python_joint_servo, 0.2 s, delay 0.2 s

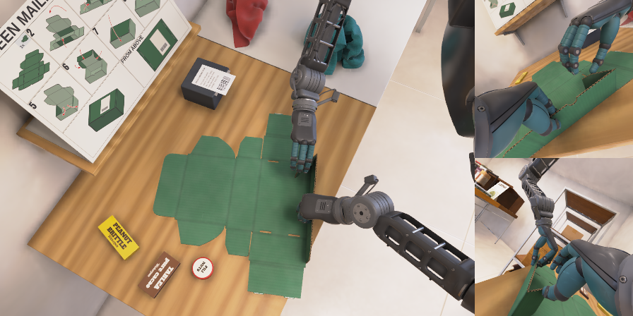R joints 45 32 -106 88 4 23 32, 298 67 98, -1 59 -80, -5 80 59, 37, tips 17 21 125, 21 73 126, 4 73 126, -12 74 122. L joints -37 35 -28 119 155 38 -122, 260 183 58, 6 -8 -99, -100 7 -7, 0, tips 16 -38 124, 22 -50 126, 5 -49 125, -13 -47 121. Torso joints 552. Base. Camera 346 551 1138, 11 -41 -91, -98 -18 -4
right.servo_j([0.779, 0.561, -1.848, 1.542, 0.069, 0.399, 0.567])
right.gripper.move(0.037)
right.move_thumb(0.017, 0.021, 0.125)
right.move_index(0.021, 0.073, 0.126)
right.move_middle(0.004, 0.073, 0.126)
right.move_ring(-0.012, 0.074, 0.122)
left.servo_j([-0.642, 0.619, -0.482, 2.075, 2.707, 0.670, -2.124])
left.gripper.move(0.000)
left.move_thumb(0.016, -0.038, 0.124)
left.move_index(0.022, -0.050, 0.126)
left.move_middle(0.005, -0.049, 0.125)
left.move_ring(-0.013, -0.047, 0.121)
torso.move(0.552)
base.move(0.000, 0.000, 0.000)

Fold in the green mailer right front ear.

right.servo_j([0.973, 0.581, -1.969, 1.661, 0.060, 0.259, 0.707])
right.gripper.move(0.038)
right.move_thumb(0.015, 0.020, 0.125)
left.servo_j([-0.640, 0.613, -0.485, 2.060, 2.702, 0.666, -2.123])
left.move_thumb(0.018, -0.070, 0.108)
left.move_index(0.018, -0.028, 0.115)
left.move_middle(0.005, -0.044, 0.122)
left.move_ring(-0.011, -0.041, 0.118)
